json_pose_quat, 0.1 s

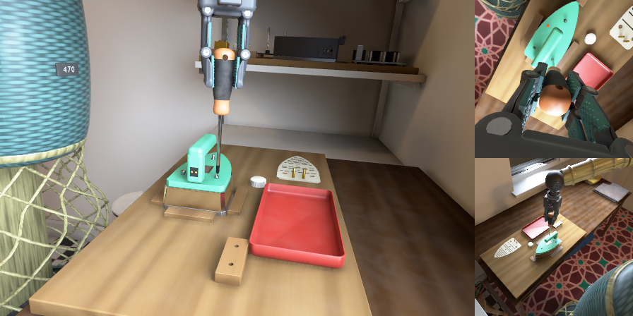R 607 -101 243, 0 0 -100, 89 47 0, 31. Camera 798 -593 280, -29 90 -31, 94 32 5
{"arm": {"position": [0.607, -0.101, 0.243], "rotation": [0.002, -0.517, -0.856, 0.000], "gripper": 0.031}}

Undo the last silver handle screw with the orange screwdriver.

{"arm": {"position": [0.607, -0.102, 0.243], "rotation": [0.003, -0.699, -0.715, -0.001], "gripper": 0.021}}
